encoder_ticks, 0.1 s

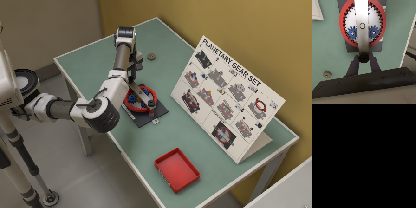R joints 59 109 -78 117 -68 91 131, 652 22 954, 0 0 -100, -95 -33 0, 29. Torso joints 552. Base. Camera 311 -909 1932, 29 59 -76, 90 -44 0
2721,3287,1158,3377,1274,3088,3537,29,552,0,0,2048

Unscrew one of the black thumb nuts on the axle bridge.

2710,3240,1184,3377,1246,3133,3229,0,551,0,0,2048
